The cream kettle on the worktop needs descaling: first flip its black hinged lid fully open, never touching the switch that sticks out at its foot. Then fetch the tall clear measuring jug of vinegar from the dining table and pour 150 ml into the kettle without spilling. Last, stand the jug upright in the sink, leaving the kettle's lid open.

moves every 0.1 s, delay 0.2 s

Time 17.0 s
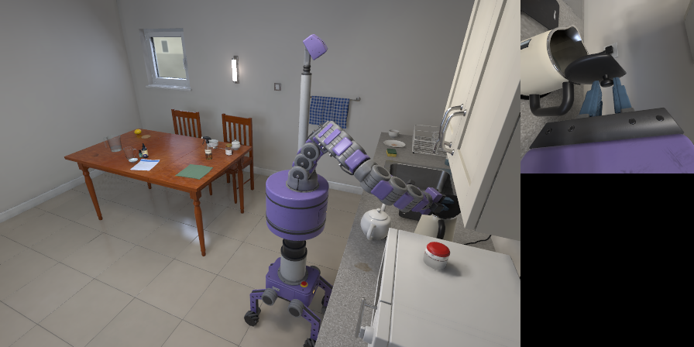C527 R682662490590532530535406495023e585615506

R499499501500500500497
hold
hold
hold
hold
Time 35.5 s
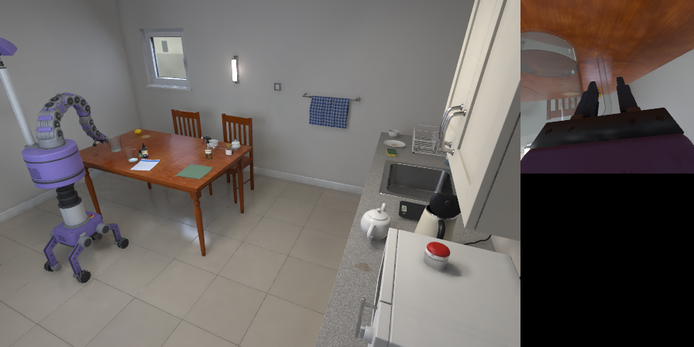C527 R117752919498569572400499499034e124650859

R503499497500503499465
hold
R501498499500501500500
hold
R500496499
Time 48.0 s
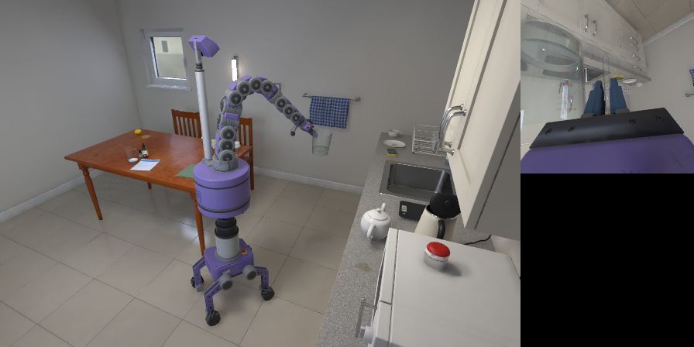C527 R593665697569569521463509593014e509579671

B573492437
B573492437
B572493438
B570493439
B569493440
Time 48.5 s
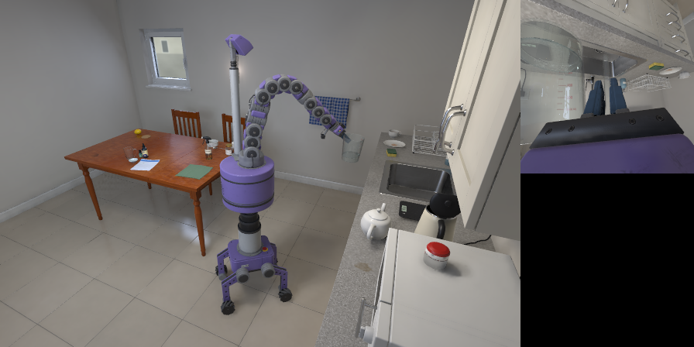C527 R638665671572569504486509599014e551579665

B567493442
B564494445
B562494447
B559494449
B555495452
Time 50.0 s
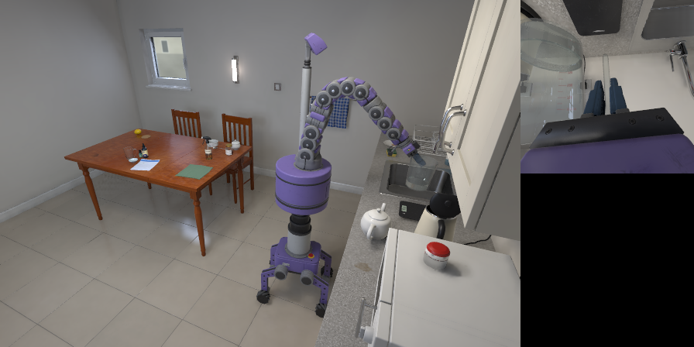C527 R707666584564569468537509593014e628579622

hold
hold
hold
hold
hold
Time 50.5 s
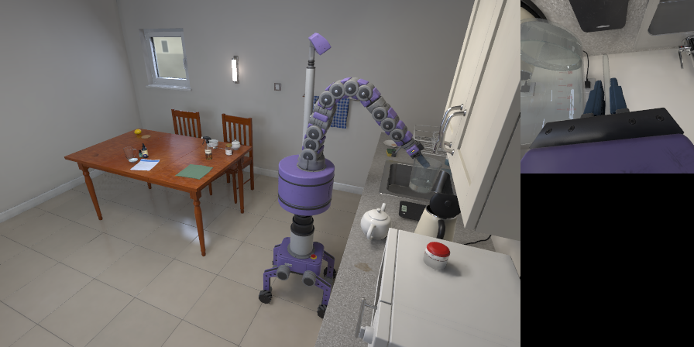C527 R708665581564569467538509592014e630579621

hold
R509492491504500497500
R519486482510501494500
R522485475512501492500
R521485475512501491500
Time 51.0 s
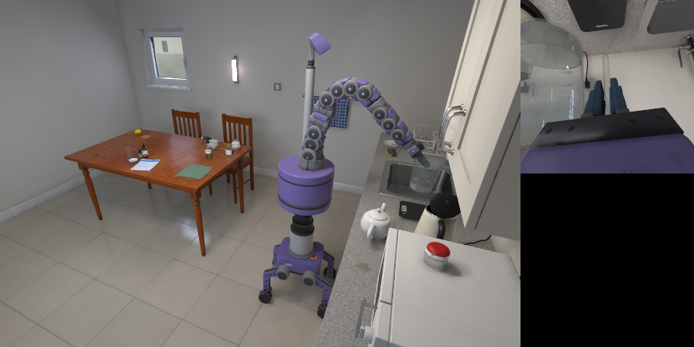C527 R712664579566569470539502592014e629579613

R517486477512501492500
R514484478511501492500
R507488481512500492500
R502490481512500492500
R497492482512501493500
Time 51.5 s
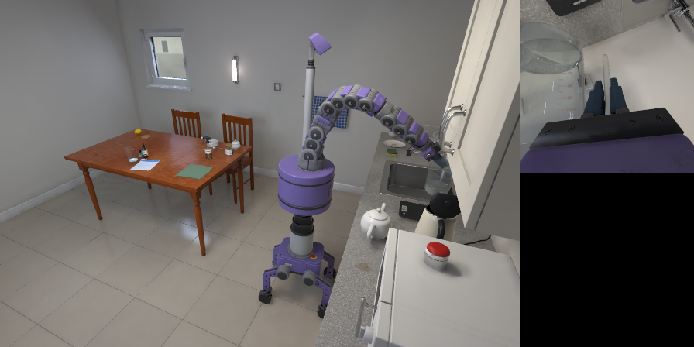C527 R721657567575565485539476589014e626585595

R493492483512501493500
R490491483512500492500
R488491483512500493500
R489489482512501493500e491515485
R489487482513500493500e494510486
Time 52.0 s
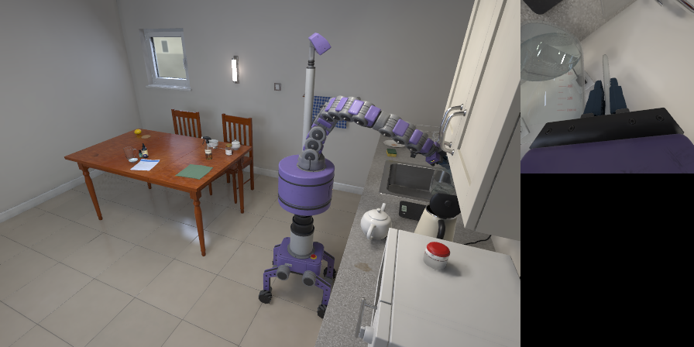C527 R720653556584554502533447578014e614598579

R488486481512500493500
R488485483511500493500e496507486
R493488490507500495500e500502490
Re503501495
hold
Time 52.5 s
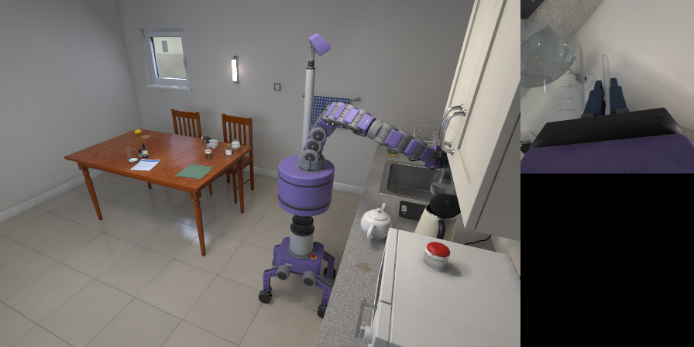C527 R714647546590541513525426563014e611602572

R499496503
hold
R498497501500500500500
hold
hold
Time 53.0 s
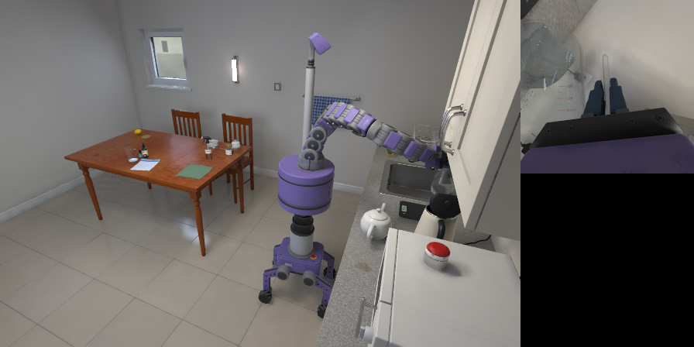C527 R714647545591540513524425562014e611602572

hold
hold
hold
hold
hold
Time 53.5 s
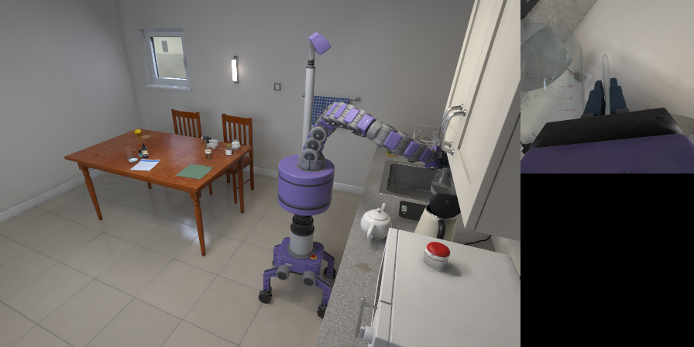C527 R714647545591540513524425562014e611602572

hold
hold
hold
hold
hold
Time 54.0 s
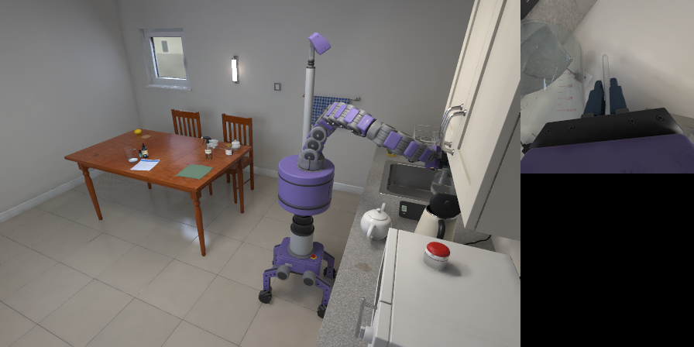C527 R714647545591540513524425562014e611602572

hold
hold
hold
hold
hold
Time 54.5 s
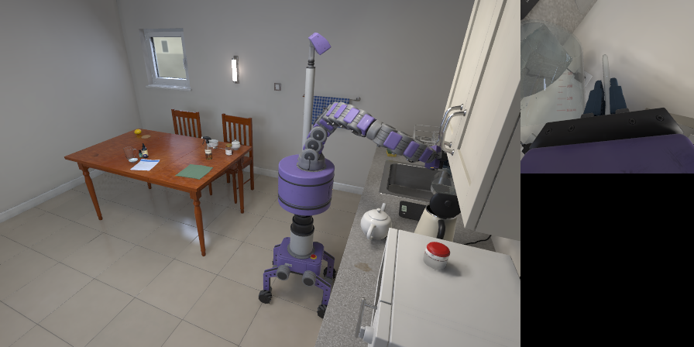C527 R714647545591540513524425562014e611602572

hold
hold
hold
hold
hold
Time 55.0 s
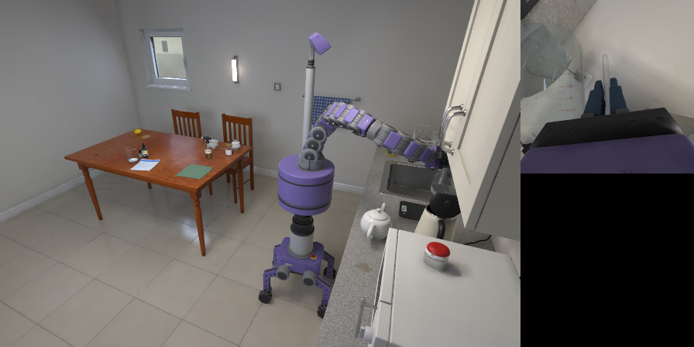C527 R714647545591540513524425562014e611602572

R497496497503500498500
R495493493506500497500
R494493492507500496500e500506493
R494492492507501496500e501505491
R494494494505500497500e500504494
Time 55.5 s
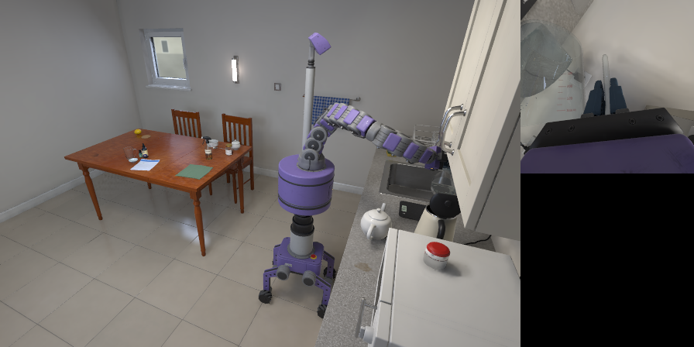C527 R713645543592537516522421557014e611604570

R496495496503500498500e502502494
R497495497502500498500e501501496
R497495498502500498500e502502495
R496495498503500499500
R497495498503500499500
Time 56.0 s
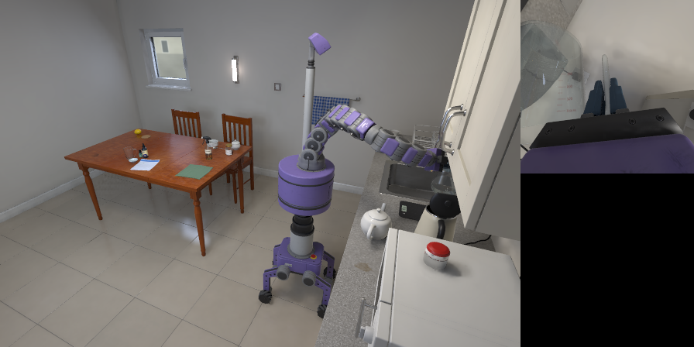C527 R711644540593531518518416550014e611605567

R497495498502500498500
R497496498502501498500
R497496498503501498500
R497496498503500498500
R497497498503500498500
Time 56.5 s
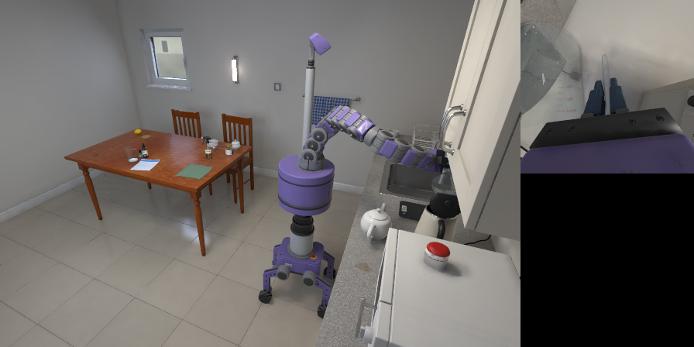C527 R709642537594527520516412545014e610607566

R497497499503500498500
R497495499502500498500
R497495498502500498500
R497495497503500498500e501501494
R497495497503500498500e501500493
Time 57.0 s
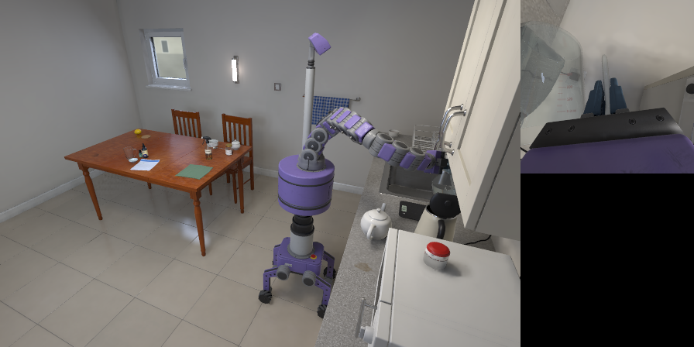C527 R708641535595522521513409540014e610610564

R496495497502500499500
R496495497502500499500
R496495498503500498500
R497496498503500498500
hold
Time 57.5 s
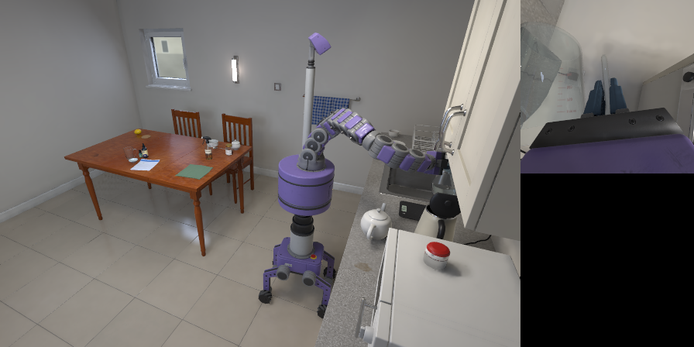C527 R707640533596519522511407536014e610610562

R499497501
hold
hold
hold
hold
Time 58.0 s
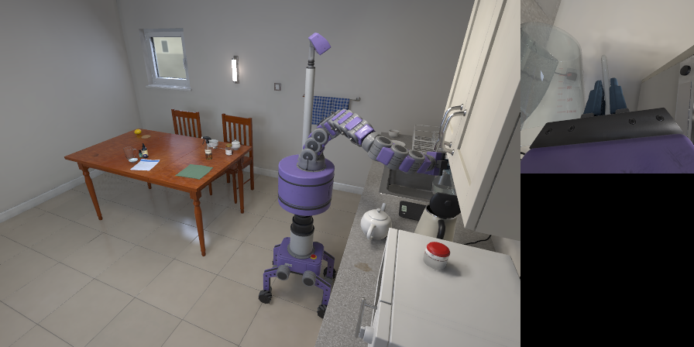C527 R707640532596517523509406533014e610611562

hold
hold
hold
hold
hold
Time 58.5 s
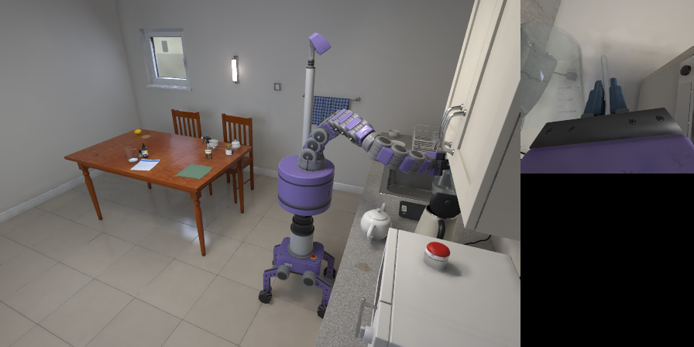C527 R707640532596517523509406533014e610611562

hold
hold
hold
hold
hold
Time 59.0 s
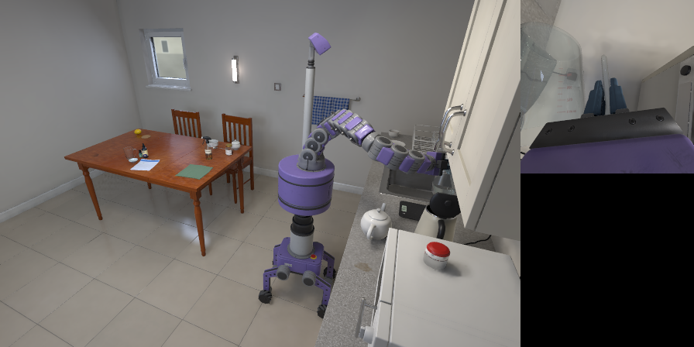C527 R707640532596517523509406533014e610611562

hold
R499498502
hold
hold
hold
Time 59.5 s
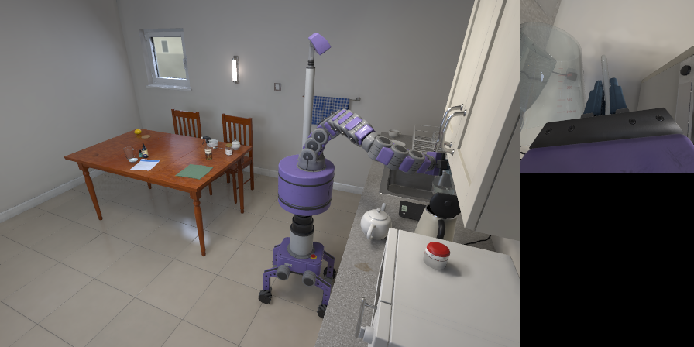C527 R707640532596517523509406533014e610611562

hold
hold
hold
hold
hold
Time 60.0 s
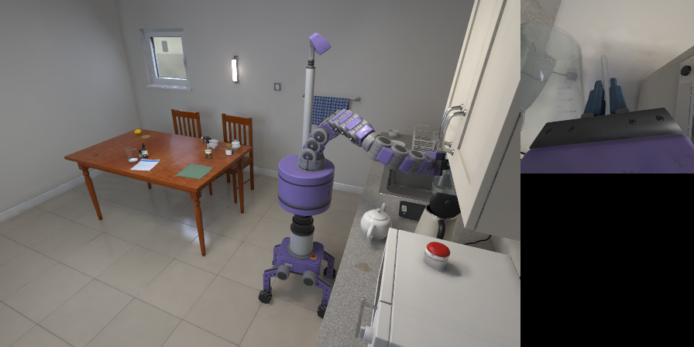C527 R707640532596517523509406533014e610611562

hold
hold
hold
hold
hold
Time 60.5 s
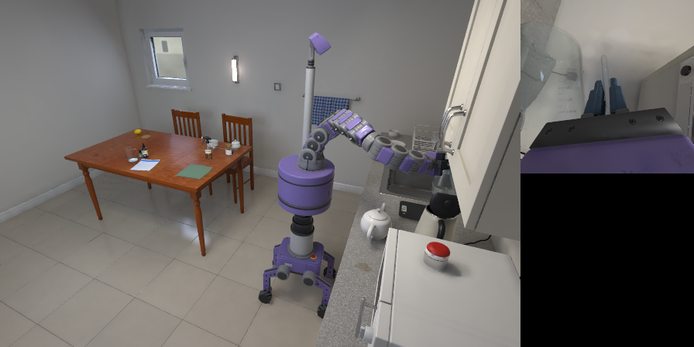C527 R707640532596517523509406533014e610611562

hold
R499498502
hold
hold
hold
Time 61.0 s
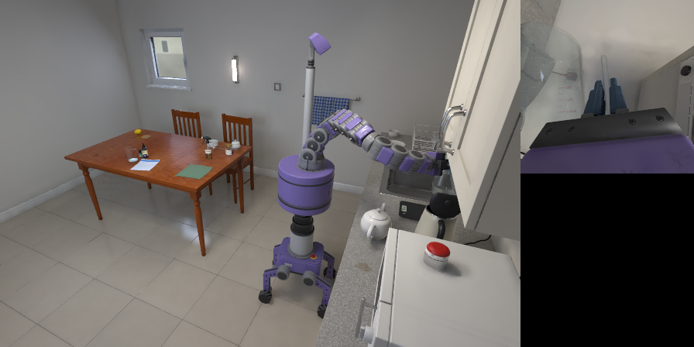C527 R707640532596517523509406533014e610611562

hold
hold
hold
hold
hold
